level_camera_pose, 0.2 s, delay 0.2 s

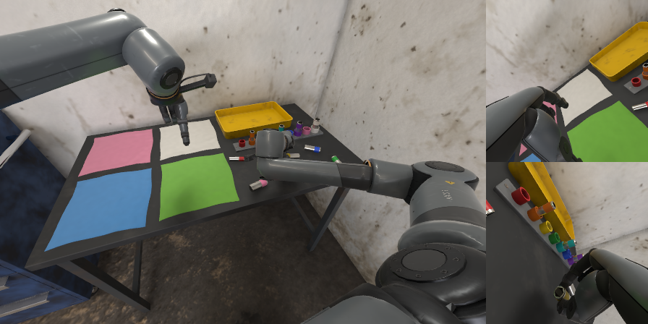R 162 453 534, 50 86 14, 9 -21 97, 5, tips 15 30 123, 25 59 125, 6 45 63, -14 43 56. L -168 287 447, 0 100 0, 38 0 -92, 71, tips 17 13 122, 29 -105 124, 6 -44 75, -13 -40 67. Base. Camera 1311, 0 68 74, 100 0 0
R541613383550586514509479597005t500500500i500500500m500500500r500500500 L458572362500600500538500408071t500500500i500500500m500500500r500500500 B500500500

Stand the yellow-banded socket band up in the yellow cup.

R540611387531594514522479595000t506520494i498480492r500499500 Lr500501500
